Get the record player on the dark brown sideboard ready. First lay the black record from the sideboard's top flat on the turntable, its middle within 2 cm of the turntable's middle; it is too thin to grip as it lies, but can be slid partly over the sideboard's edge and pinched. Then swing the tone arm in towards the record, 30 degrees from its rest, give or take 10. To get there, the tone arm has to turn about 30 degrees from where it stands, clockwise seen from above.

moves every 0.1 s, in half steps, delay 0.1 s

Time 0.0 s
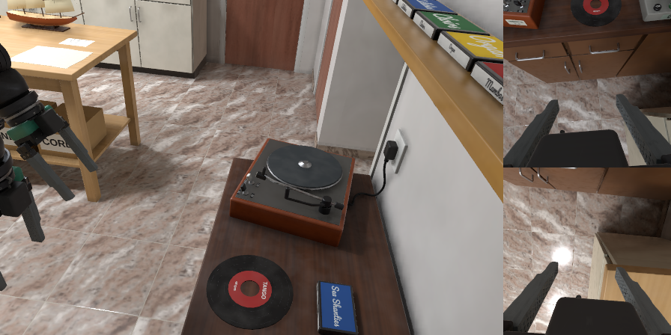C535 R422611341500600500487500401080e383507323 L428610388548588494487500401080e344531399

hold
B500502500
B501507500
B501515500
B502523500
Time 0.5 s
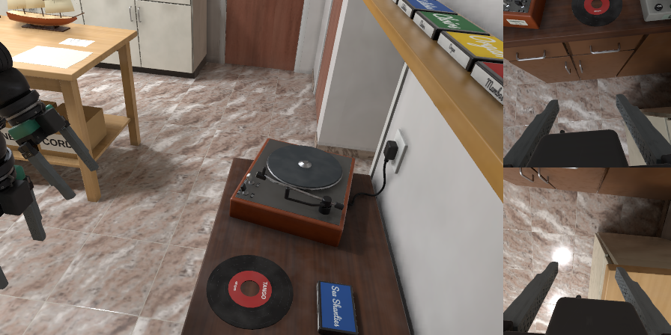C535 R422611342500600500487500401080e383507324 L428610389548588494487500401080e344531400

B503530500
B504537500
B504543500
B504550500
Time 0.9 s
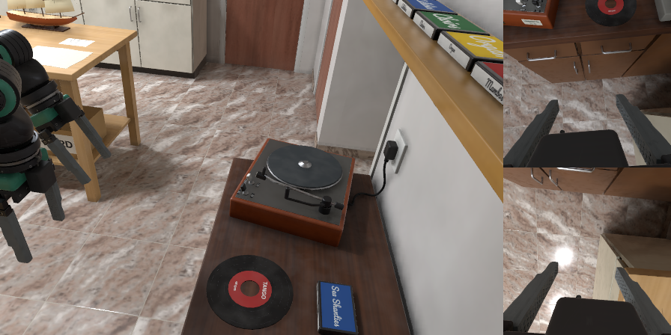C535 R426611356500600500487500401080e385507335 L431610403548588494487500401080e347531412

B505555501
B505560501
B506564500
B506568500
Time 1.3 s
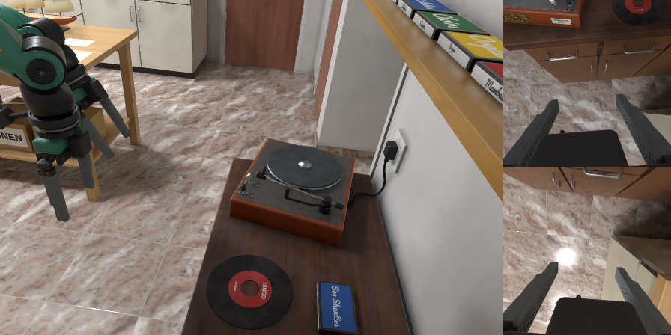C535 R431611379500600500487500401080e390507358 L436610426548588494487500401080e351531434

B506571500
B506573500
B507574500
B507574501
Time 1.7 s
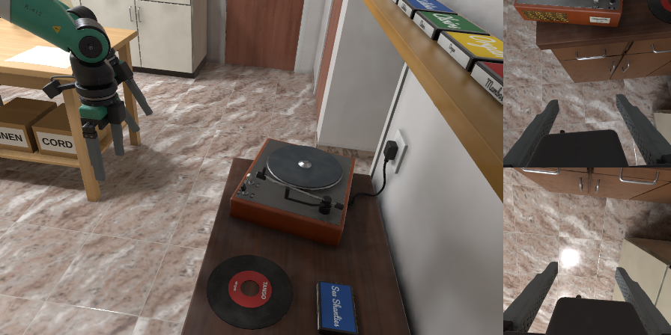C535 R437611408500600500487500401080e397507386 L443610455548588494487500401080e358531463

B507574501
B506573500
B506572500
B506569500
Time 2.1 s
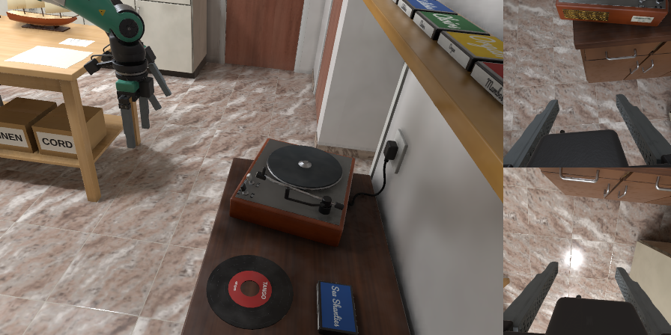C535 R444611439500600500487500401080e403507417 L449610486548588494487500401080e364531493

B506566501
B506562500
B505557500
B505551500
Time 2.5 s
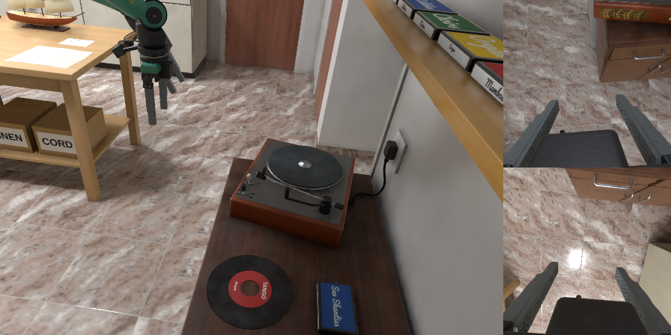C535 R450611466500600500487500401080e409507444 L455610513548588494487500401080e370531520

B504545501
B503539500
B503533500
B502526500
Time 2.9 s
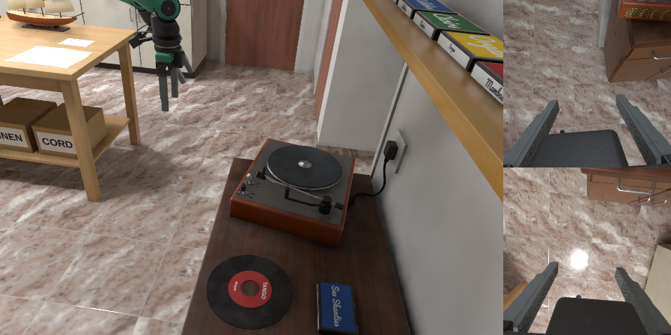C535 R453611484500600500487500401080e414507464 L459610531548588494487500401080e374531540

B502518500
B501510500
hold
hold
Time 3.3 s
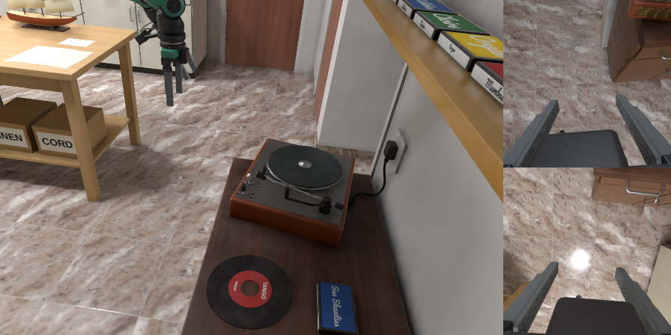C535 R455611490500600500487500401080e416507472 L461610537548588494487500401080e376531548

hold
hold
hold
R515496493502508498460e512488497
R532492487503516493460e519486492
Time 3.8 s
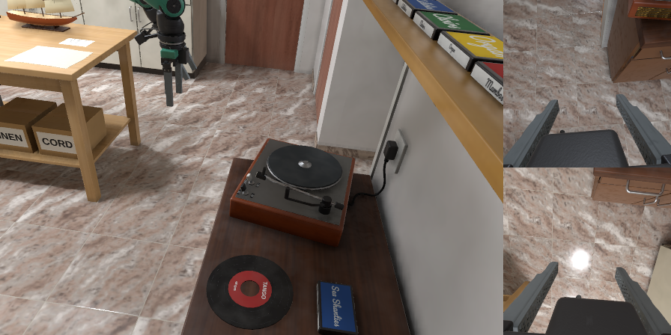C535 R455611490500600500487500401080e416507472 L461610537548588494487500401080e376531548

R556488475506526488460e514494478
R570484464507532484460e498514466
R580478455510538479460e492524457
R586474445510542479460e496518456
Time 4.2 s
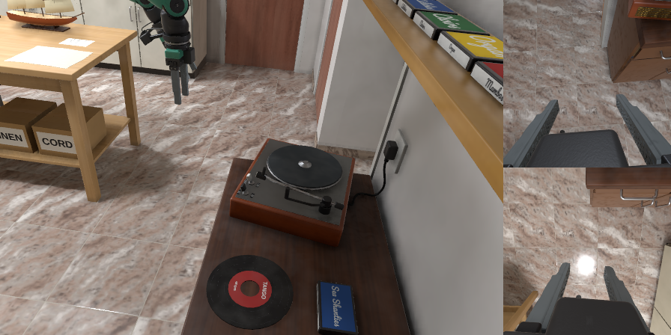C535 R462609487505600502476503403041e418506469 L461610537548588494487500401080e376531548

R587472439509544477500e501512459
R588470435509546477500e505506460
R584468429509546477500e503506460
R583464425511546477500e503506460
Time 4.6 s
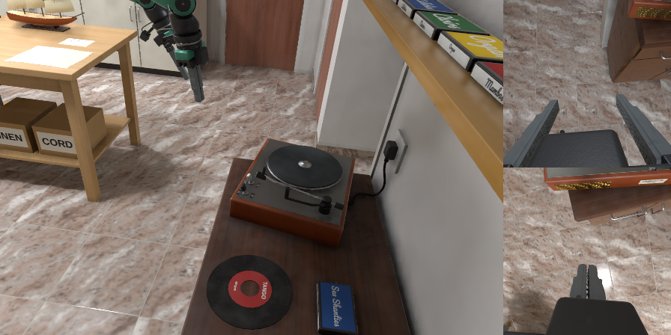C535 R476605478518598505455512412000e417508462 L461610537548588494487500401080e376530548

R580462420511544477500e501508459
R577460415509544477500e501506459
R574458409509544477500
R569458406509544475500
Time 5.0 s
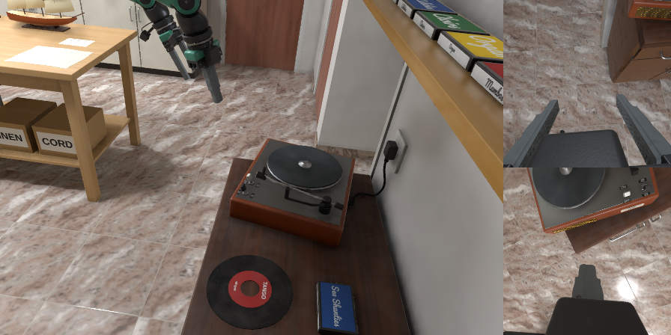C535 R489599465531595505436524427000e418509456 L461610537548588494487500401080e376531548

R564454401511544475500
R559452398511544475500
R555450393511544475500
R551448390509544475500
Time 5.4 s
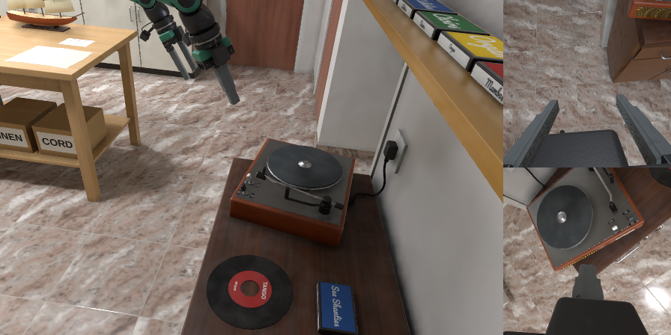C535 R499592450544590501425537446000e417510449 L461610537548588494487500401080e376531548

R546444387508544473500
R541442384508544473500
R534440379510542473500
R527440377510542473500
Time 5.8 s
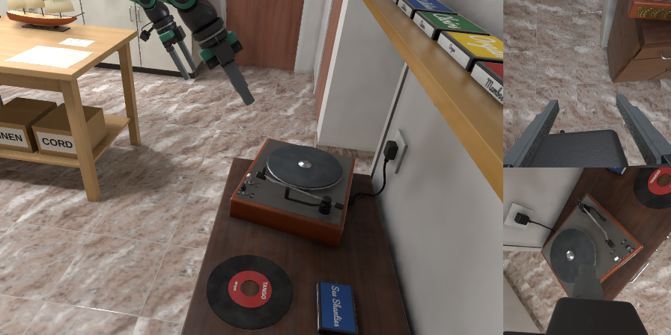C535 R507583432555583493420551468000e416511443 L461610537548588494487500401080e376531548

R520438374510542473500
R514436374510542471500
R509432371508542472500
R503430368507542470500
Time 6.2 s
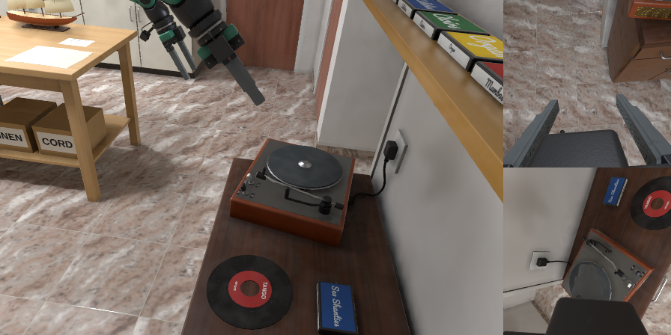C535 R511573412565575484424564490000e414512436 L461610537548588494487500401080e376531548

R496428367507540470500
R488426367507540470500
R480424367507540470500
R474424368507540470500
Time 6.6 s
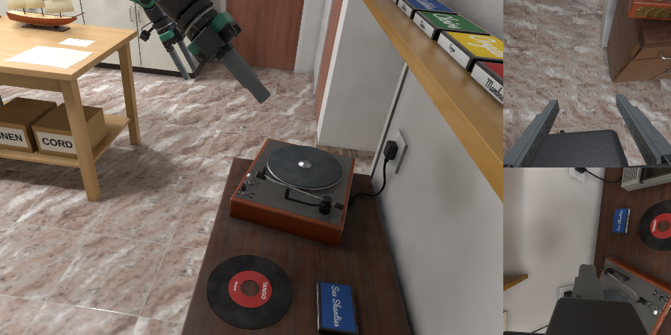C535 R511561390571564472435576509000e411513430 L461610537548588494487500401080e376531548

R472432385506534472500
R475444407505528476500
R482464440502518483500
hold
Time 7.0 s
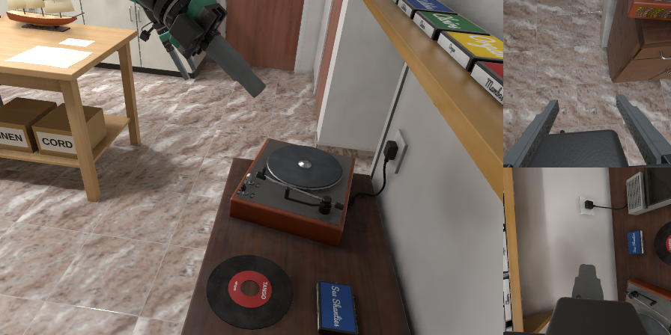C535 R507550371574554460451584524000e408513425 L461610537548588494487500401080e376531548

hold
hold
hold
hold
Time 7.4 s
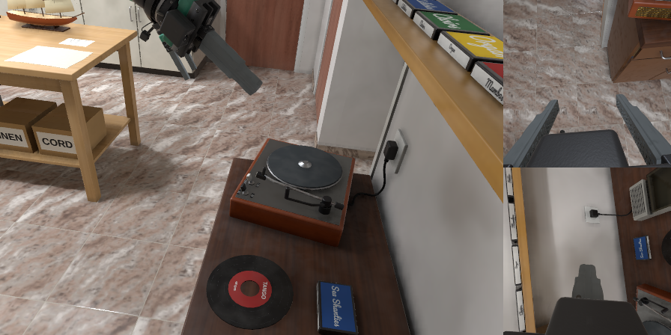C535 R505548367574551457456586526000e407513424 L461610537548588494487500401080e376531548

hold
R498506500 L500504500
R498512500e500512500 L500512500e500512500
R500522500e500522500 L500522500e500522500
R500530500e500532500 L500530500e498534500
R500538500e500540500 L500538500e498540500
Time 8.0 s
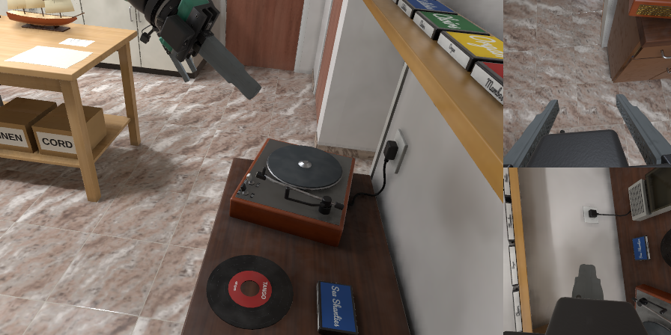C535 R505550367574551457456586526000e407515425 L461612537548588494487500401080e376532548

R500546500e500546500 L500546500e500548500
R500556500e500552500 L500556500e502552500
R500564500e500554500 L500562500e504554499
R500564500e502554500 L500564500e504554499
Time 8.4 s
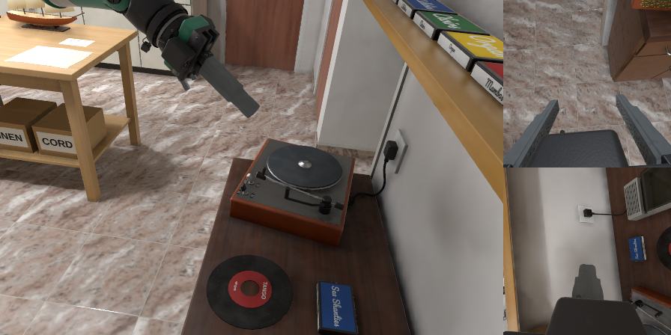C535 R505558367574551457456586526000e407522424 L461620537548588494487500401080e376539548

R500562500e500554500 L500562500e504554499
R500558500e500554500 L500558500e502554500
R500556500e500554500 L500556500e500554500
R500554500e500554500 L500554500e500554500
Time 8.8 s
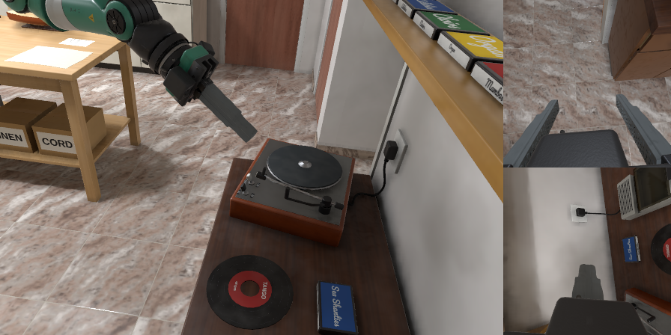C535 R505568367574551457456586526000e407531424 L461630537548588494487500401080e377548548

R500552500e500554500 L500552500e500554500
R500552500e500554500 L500554500e500554500
R500552500e500554500 L500552500e500554500
R500556500e500554500 L500556500e500554500
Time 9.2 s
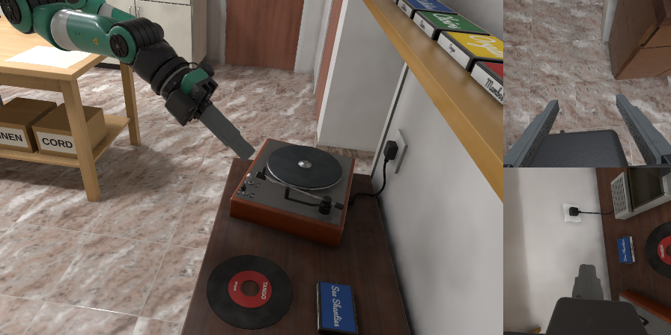C535 R505577367574551457456586526000e407539424 L461639537548588494487500401080e377556548

R500554500e500554500 L500554500e500554500
R500554500e500554500 L500554500e500554500
R500552500e500554500 L500552500e498554500
R500552500e500554500 L500552500e498554500
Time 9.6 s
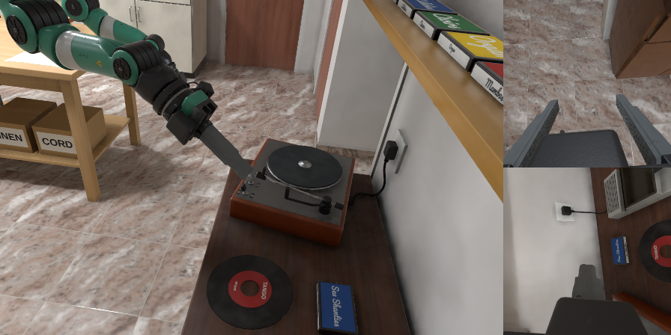C535 R505585367574551457456586526000e407548424 L461648537548588494487500401080e377565548

R500552500e500554500 L500552500e498554500
R500552500e500554500 L500552500e500554500
R500552500e500554500 L500552500e500554500
R500556500e500554500 L500556500e500554500
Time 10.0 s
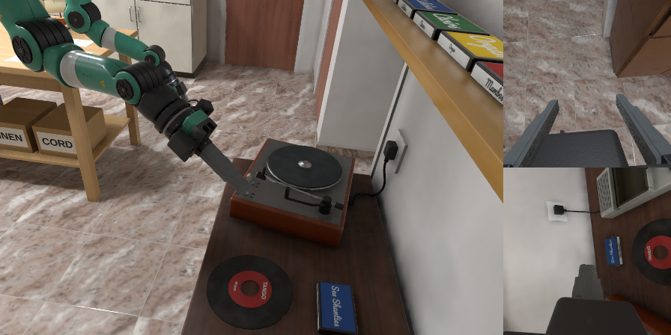C535 R505594367574551457456586526000e407557424 L461656537548588494487500401080e377574548

R500556500e500554500 L500556500e500554500
R500556500e500554500 L500556500e500554500
R500554500e500554500 L500554500e500554500
R500552500e500554500 L500552500e500554500
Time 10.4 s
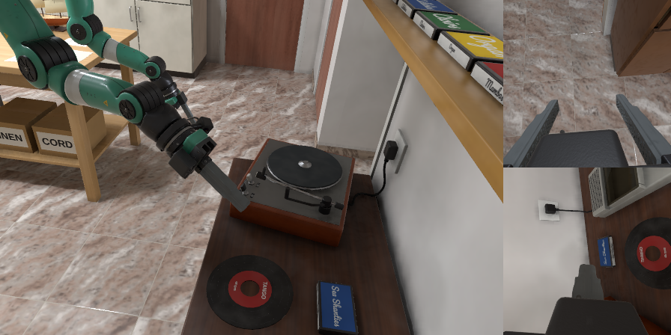C535 R505603367574551457456586526000e407566424 L461665537548588494487500401080e377583548

R500554500e500554500 L500554500e500554500
R500554500e500554500 L500554500e500554500
R500554500e500554500 L500552500e500554500
R500554500e500554500 L500552500e500554500
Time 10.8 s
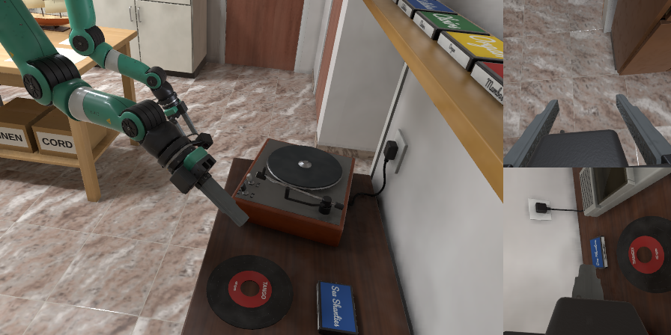C535 R505612367574551457456586526000e407574424 L461674537548588494487500401080e377591548

R500554500e500554500 L500554500e500554500
R500554500e500554500 L500556500e500554500
R500554500e500554500 L500554500e500554500
R500552500e500554500 L500552500e500554500
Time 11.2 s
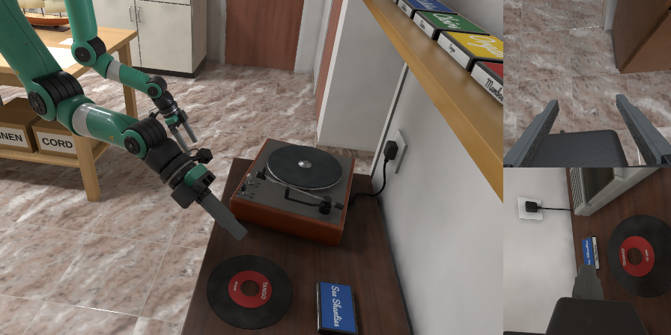C535 R505620367574551457456586526000e407583424 L461683537548588494487500401080e377600548

R500552500e500554500 L500552500e500554500
R500552500e500554500 L500554500e500554500
R500554500e500554500 L500554500e500554500
R500554500e500554500 L500554500e500554500
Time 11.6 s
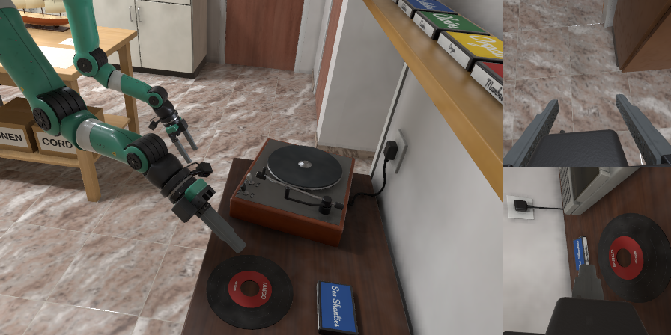C535 R505629367574551457456586526000e407592424 L461691537548588494487500401080e377609548

R500554500e500554500 L500554500e500554500
R500552500e500554500 L500552500e498554500
R500548500e500554500 L500548500e496554501
R500540500e500554500 L500540500e494554501
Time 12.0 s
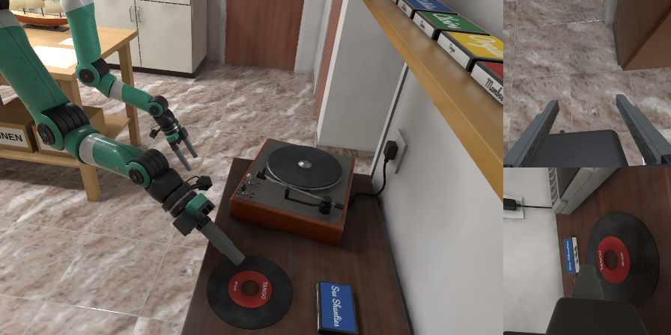C535 R505637367574551457456586526000e407600424 L461700537548588494487500401080e377618548

R500532500e500542500 L500532500e494542501
R500522500e500530500 L500522500e496530501
R500514500 L500514500
hold
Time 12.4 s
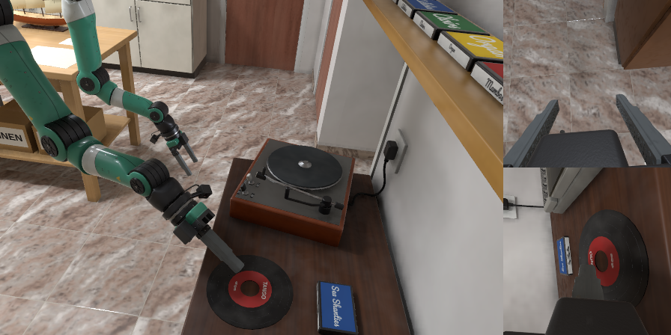C535 R505642367574551457456586526000e407608425 L461704537548588494487500401080e376625548

hold
R500502500
L500500500
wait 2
R500508500
R500518500
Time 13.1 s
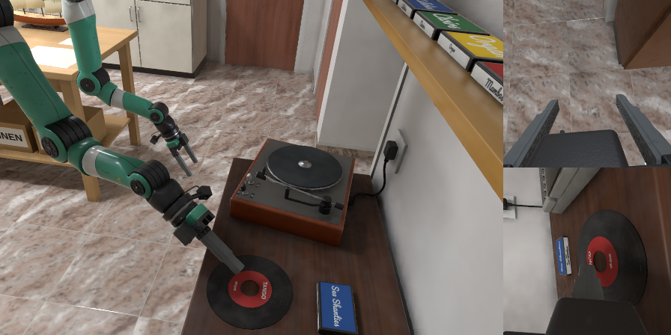C535 R505643367574551457456586526000e407609424 L461705537548588494487500401080e376626548

R500532500
R500544502
R500544502
R498536502
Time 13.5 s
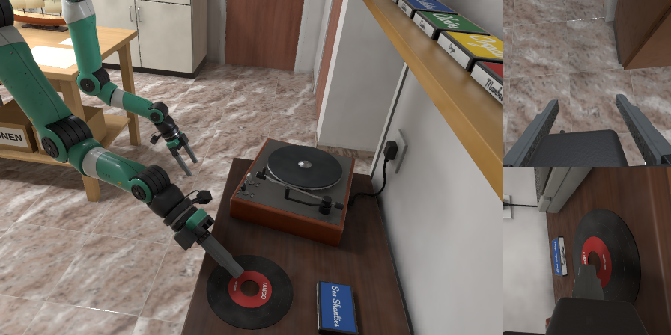C535 R505647367574551457456586526000e407608424 L461705537548588494487500401080e376626548

R491522506
R480510513
R460508523500500502500
R444508533
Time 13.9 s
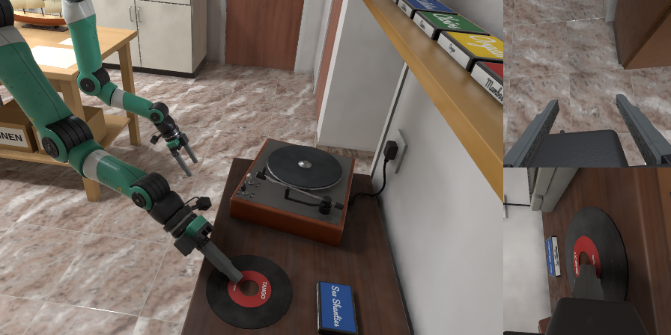C535 R505651368575551457456586526000e406609425 L461705537548588494487500401080e376626548

R433508538
R431506538
R440506534
R453506527
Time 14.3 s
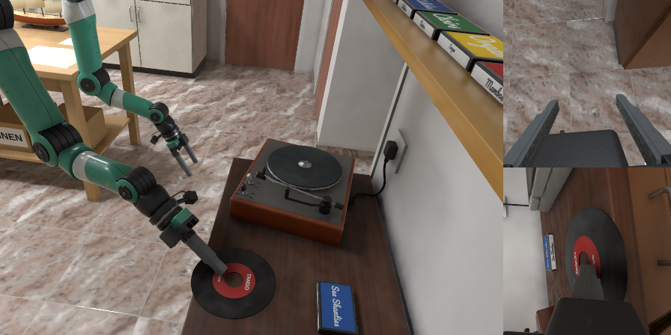C535 R496651373574551457456586526000e397616430 L461705537548588494487500401080e376626548

R471506517
hold
hold
hold
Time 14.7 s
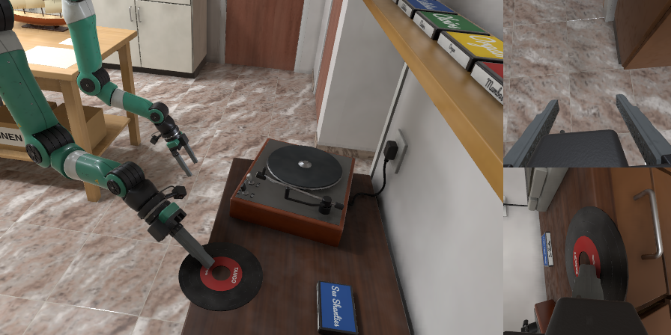C535 R490651376574551457456586526000e391619434 L461705537548588494487500401080e376626548

hold
R496498501498500498500
R495488503497500495500
R487476507493500487500
R476466514487500480500
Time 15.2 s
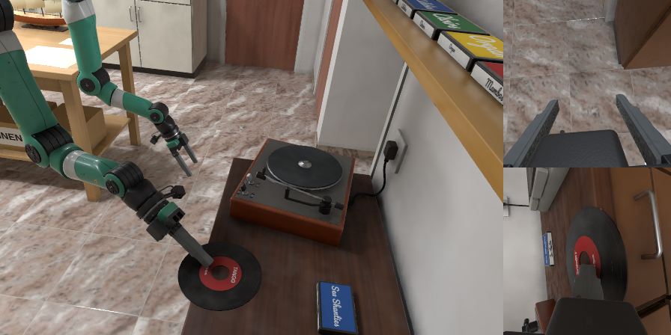C535 R490650377575549456457587525000e391620434 L461705537548588494487500401080e376626548

R453472527483500471500
R431482540479500464500
R417494548476500458500
R418504545476500456500
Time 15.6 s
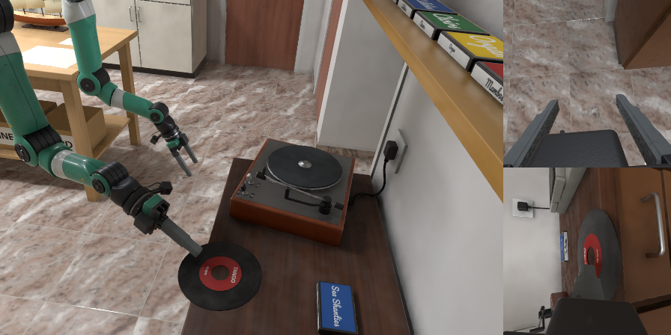C535 R482646381582533452472594516000e381623440 L461705537548588494487500401080e376626548

R438520535476500458500
R462536521479500464500
R482542510483500471500
R493536504487500480526
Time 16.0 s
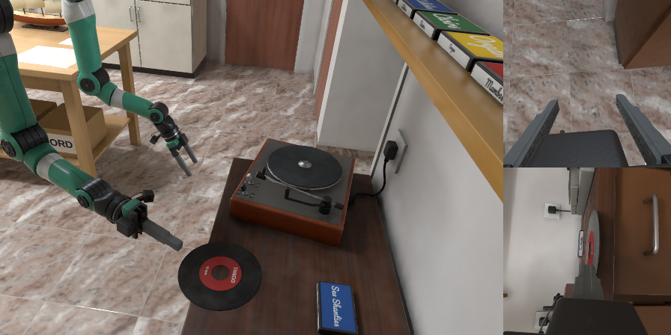C535 R473649386586508450493600504000e369626446 L460705537548588494487500401080e376626548

hold
R498510500497500495500
hold
R500502500
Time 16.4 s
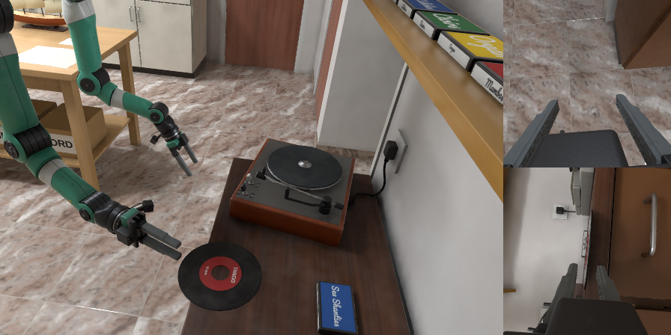C535 R472653387587500450500600500026e371625445 L461705537548588494487500401080e376626548

hold
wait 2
R503500497
R509500494
R520500487
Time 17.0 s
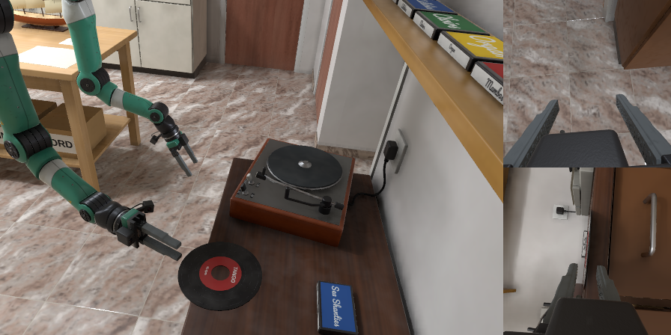C535 R472653386586500450500600500026e372625445 L461705537548588494487500401080e376626548

R531500483
R538500479
R540500478
R533500482
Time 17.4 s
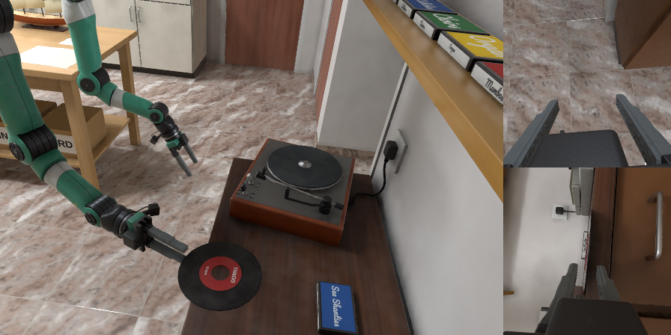C535 R477653384586500450500600500026e376625442 L461705537548588494487500401080e376626548

R524500486
hold
hold
hold
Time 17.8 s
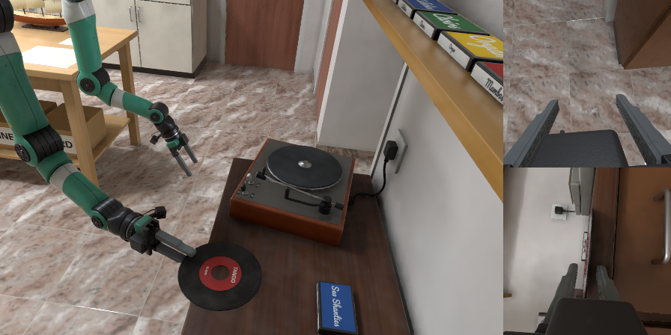C535 R481653382586500450500600500026e381623439 L461705537548588494487500401080e376626548

R500500500500500500474
hold
hold
hold
hold
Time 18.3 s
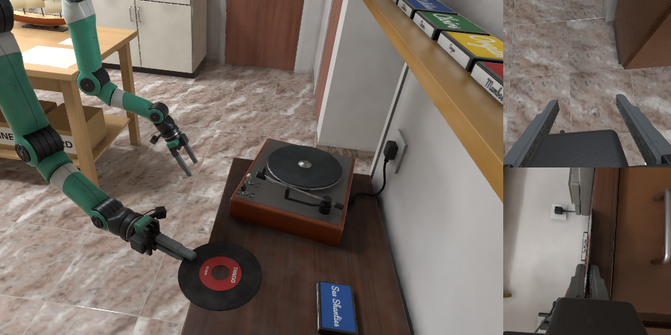C535 R481653382586500450500600500002e381623439 L461705537548588494487500401080e376626548

hold
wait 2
R500486500
R502468500
R503438503
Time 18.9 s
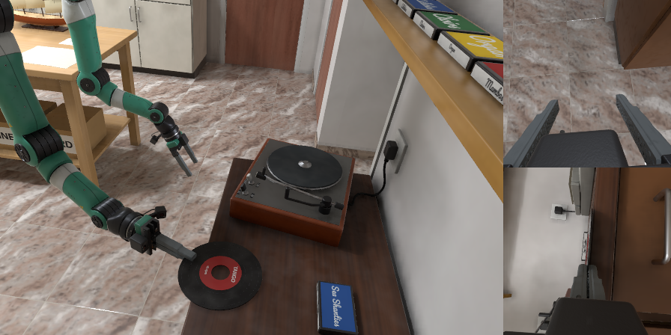C535 R481652382586500450500600500001e381623439 L461705537548588494487500401080e376626548

R506412509500498500500
R515390521500494500500
R524378533500490500500
R533376544500488498500
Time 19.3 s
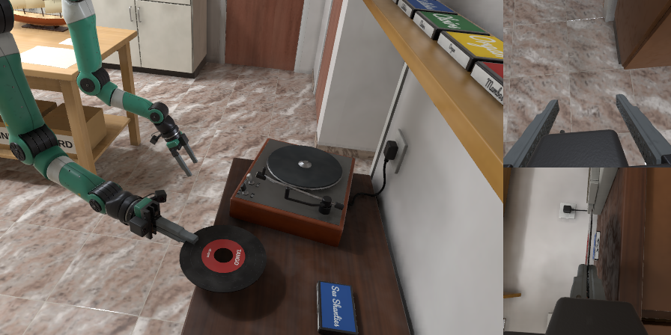C535 R482638383587501451499600500001e377624442 L461705537548588494487500401080e376626548

R537380555500486498500
R546396565500484498500
R555414578500480500500
R564440590500478500500
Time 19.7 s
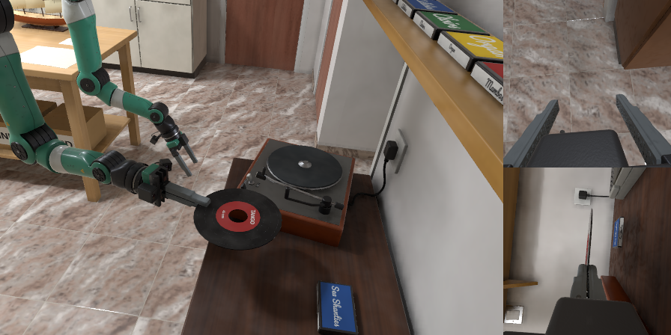C535 R489620392591501458499600500001e376625443 L461705537548588494487500401080e376626548

R573462602500474500500
R579480613500472500500
R583492621500472502500
R586498624500472502500
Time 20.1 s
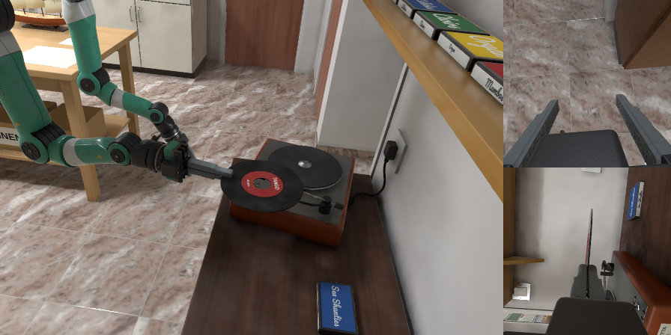C535 R500614408596501471499600500001e382623443 L461705537548588494487500401080e376626548

R586500624500472502500
R586500624500472502500
R583502622500474502500
R581508621499474504500
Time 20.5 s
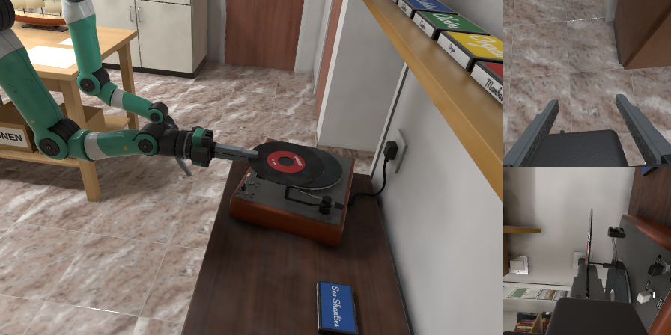C535 R514613428599502485498600500001e392621445 L461705537548588494487500401080e376626548

R577518614499476506500
R568538599500480508500
R556556582501484512500
R539560561501490512500
